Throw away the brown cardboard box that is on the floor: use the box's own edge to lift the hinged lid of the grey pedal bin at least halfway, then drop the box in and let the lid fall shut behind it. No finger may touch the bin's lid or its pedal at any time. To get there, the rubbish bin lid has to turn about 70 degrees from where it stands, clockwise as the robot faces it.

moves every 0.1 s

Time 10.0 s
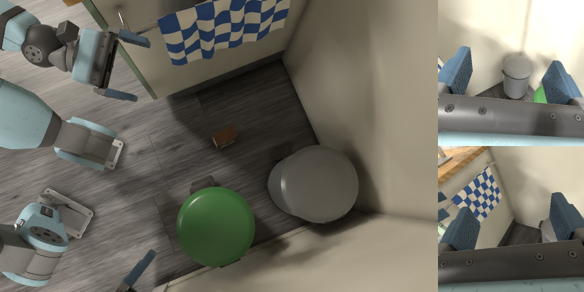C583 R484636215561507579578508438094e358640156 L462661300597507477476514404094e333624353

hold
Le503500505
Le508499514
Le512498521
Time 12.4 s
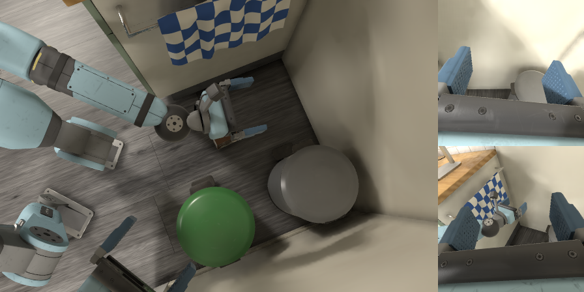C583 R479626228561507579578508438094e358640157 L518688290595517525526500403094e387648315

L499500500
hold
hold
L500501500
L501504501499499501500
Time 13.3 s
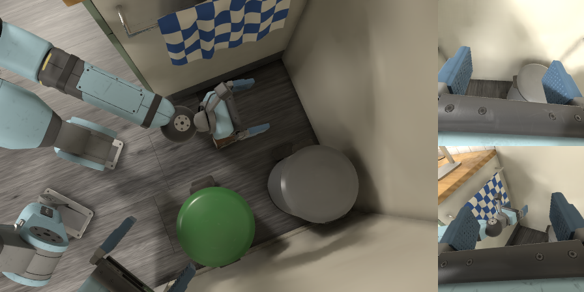C583 R479626228561507579578508438094e358640157 L520697293591528529531497405094e392648314

L507550513490490517500e529498494
L504553512489488519500e532497494
L499555512489487520500e534496494
L495552511489487521500e534494493
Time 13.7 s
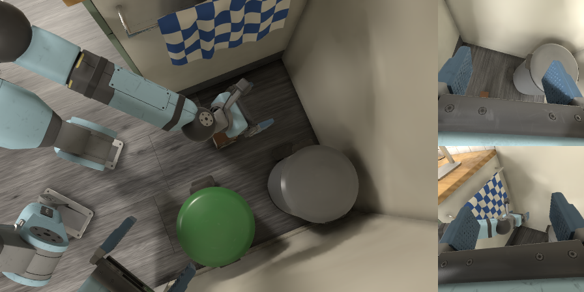C583 R479626228561507579578508438094e358640157 L522720298574556537549494413094e406646312

L492547509488487521500e533492493
L490541506488487520500e531492494
L488534504490488518500e528493495
L488526502491490515500e523493496
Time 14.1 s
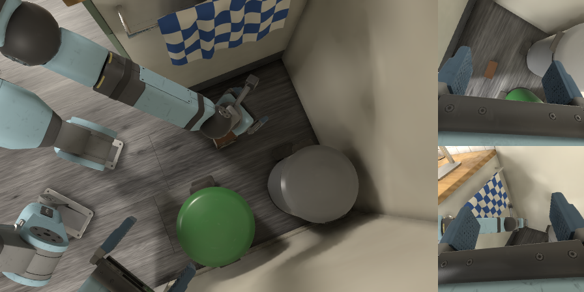C583 R479626228561507579578508438094e358640157 L518739301547580538566497425094e419643309

L489518500493492512500e518493497
L492511500495494508500e513495498
L496506500497497505500e506498499
Le502500500
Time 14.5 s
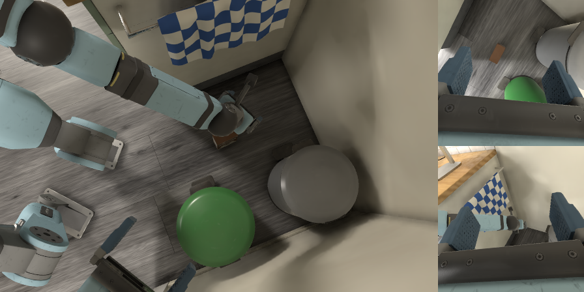C583 R479626227561507579578508438094e358640157 L514745301532588534573500431094e425641308

hold
hold
hold
R500502500 L500501500
R500505500e500504500 L500504500e500504500
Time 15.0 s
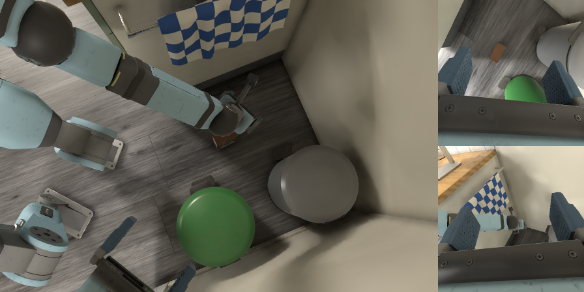C583 R479627227561507579578508438094e358640157 L514745301532588534573500431094e425641308

R500508501e500508500 L500508500e499509500
R500511500e500512500 L500512500e499513500
R500514500e500515500 L500515500e499515500
R500518500e500518500 L500518500e499519500
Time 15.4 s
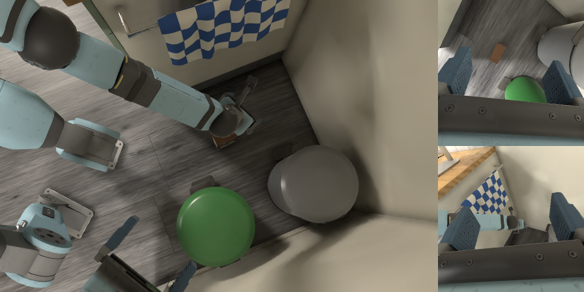C583 R479632228561507579578508438094e358646157 L514750301532588534573500431094e425646308

R500521500e500520500 L500521500e501520500
R500524500e499521500 L500524500e504519499
R500525500e499521501 L501525500e506518498
R500524500e499521501 L500524500e503519499
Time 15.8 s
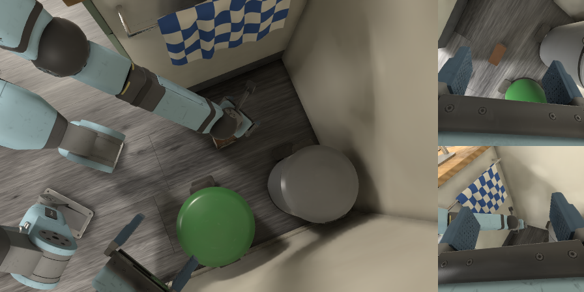C583 R479642228561507579578508438094e358655157 L514760301532588534573500431094e427654308

R500521500e500521500 L500520500e500521500
R500521500e500520500 L500520500e500520500
R500520500e500520500 L500520499e500520500
R500520500e500520500 L501520500e499521500
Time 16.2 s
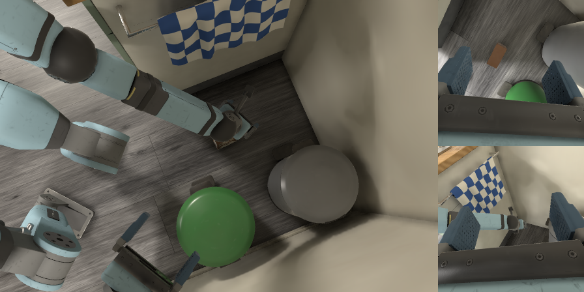C583 R479651228561507579578508438094e358664158 L514770301532588534573500431094e427663308

R500520500e500521500 L500520500e499521500
R500521500e500520500 L500521500e501520500
R500520500e500520500 L500520500e500520500
R500519500e500520500 L500519500e499521501
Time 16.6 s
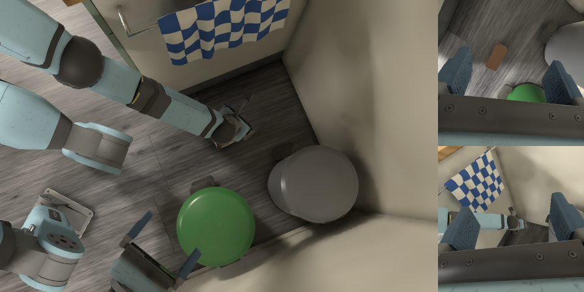C583 R479659228561507579578508438094e358673158 L514778301532588534573500431094e427672308

R500520500e500520500 L500521500e500520500
R500521500e500520500 L500521500e500520500
R500520500e500520500 L500520500e499521500
R500519500e500520500 L500519500e498521501
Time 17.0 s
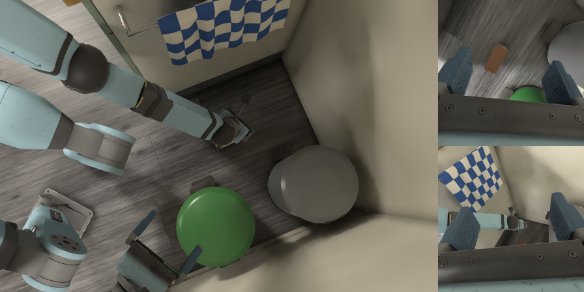C583 R479669228561507579578508438094e358682158 L514788301532588534573500431094e427681308

R500521500e500520500 L500521500e500520500
R500521500e500520500 L500521500e500520500
R500520500e500520500 L500519500e499521500
R500520500e500520500 L500520500e500520500
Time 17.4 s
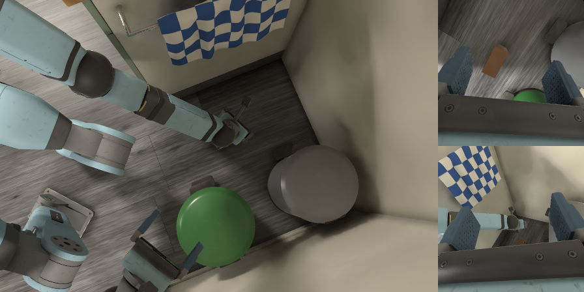C583 R479678228561507579578508438094e358691158 L514797301532588534573500431094e427690308

R500520500e500520500 L500521500e500520500
R500521500e500521500 L501521500e500521500
R500521500e500521500 L500521500e499521500
R500521500e500521500 L500521500e500521500
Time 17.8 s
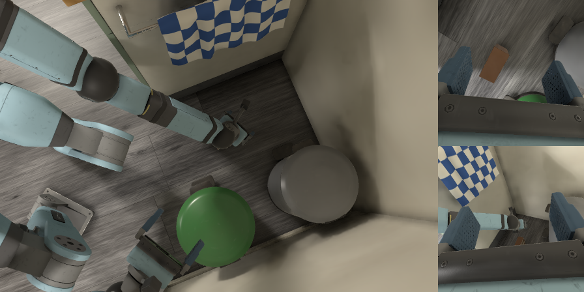C583 R479688228561507579578508438094e358700158 L514806301532588534573500431094e427699308

R500521500e500521500 L500521500e500521500
R500520500e500521500 L500520500e499521501
R500521500e500520500 L500521500e500521500
R500520500e500520500 L500520500e499521500
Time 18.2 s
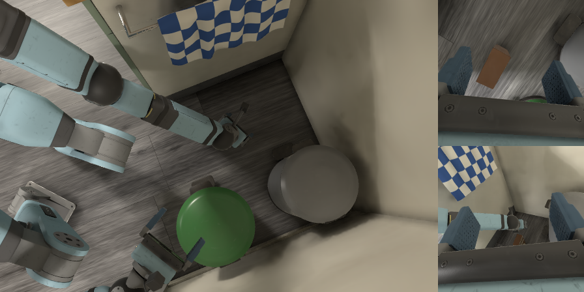C583 R479697228561507579578508438094e358709158 L514815301532588534573500431094e427708308

R500520500e500520500 L500519500e498521500
R500520500e500520500 L500520500e500520500
R500520500e500520500 L500521500e500520500
R500520500e500520500 L500520500e499521501
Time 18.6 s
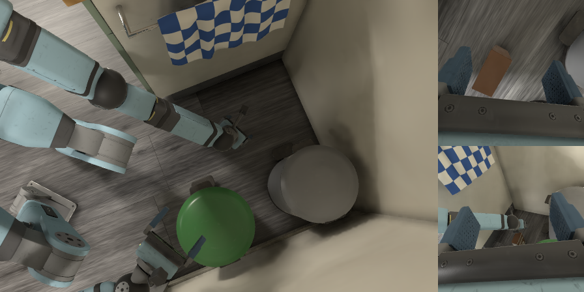C583 R479706228561507579578508438094e358718158 L514824301532588534573500431094e427717308

R500520500e500520500 L500519500e498521501
R500518500e501520499 L500518500e497522501
R500514500e502520498 L500515500e493523502
R500511500e501515499 L500511500e495518502
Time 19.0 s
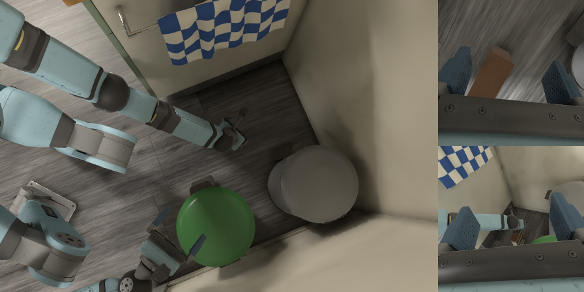C583 R479713228561507579578508438094e358727157 L514832301532588534573500431094e426727308

R500507500e500508500 L500508500e498509501
R500504500
hold
R500501500
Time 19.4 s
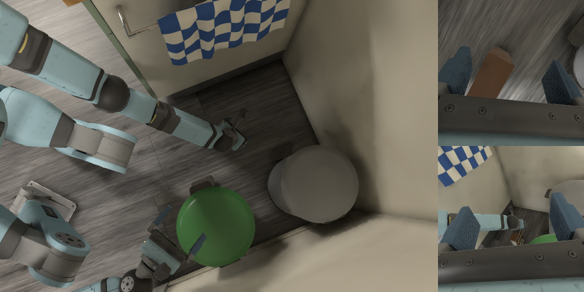C583 R479715228561507579578508438094e358729157 L514834301532588534573500431094e425730308

hold
hold
L496504501500503499500
L492508501501507498500
L489511500502510498500
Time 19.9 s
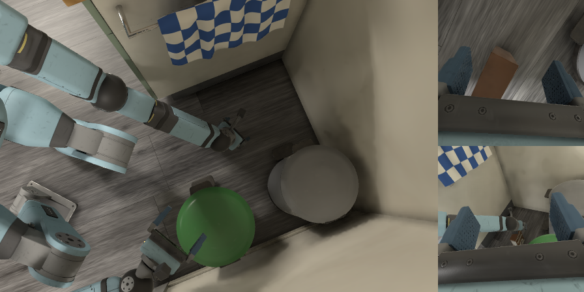C583 R479715228561507579578508438094e358729157 L512835302535588533569500428094e423730310

L488512499502512497500
L487514498502512497500
L489513496502511497500e496502507
L490512495501510498500e500501509
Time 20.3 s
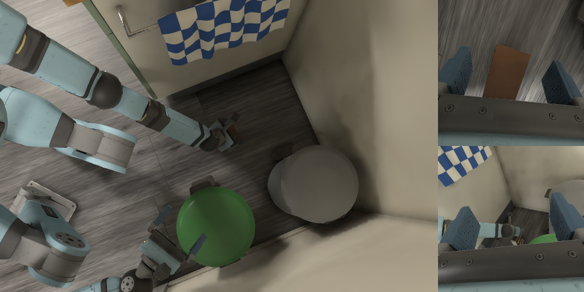C583 R479715228561507579578508438094e358729157 L507841300544585529555500417094e420732312

L491512496501509498500e501500506
L491512496501508498500
L491513495501506499500
L491514495
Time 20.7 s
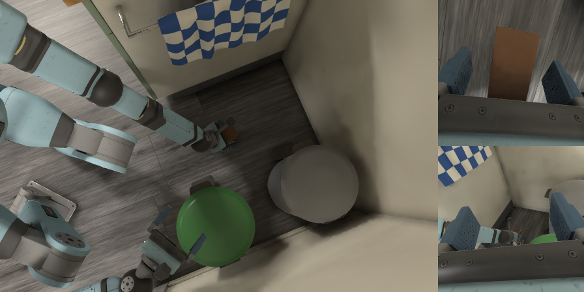C583 R479715228561507579578508438094e358729157 L503846299549583525545500411094e421732313

L492512496500501500500
L495507498
hold
hold
